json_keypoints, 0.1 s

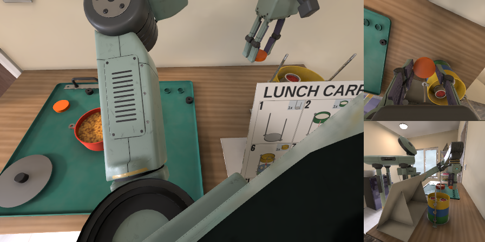R 450 -454 188, -1 1 -100, -20 -98 -1, 51. Base. Head -33 55. Camera 217 -39 438, 48 -31 -82, -54 -84 0
{"arm": {"points": [450.8, -455.2, 307.8, 457.0, -419.5, 188.0, 443.1, -489.2, 187.6]}, "base": [0.0, 0.0, 0.000], "head": [-0.576, 0.958]}

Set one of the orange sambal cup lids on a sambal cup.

{"arm": {"points": [415.9, -496.6, 308.8, 424.7, -463.6, 188.8, 407.2, -529.7, 188.8]}, "base": [-0.1, 0.1, 0.000]}
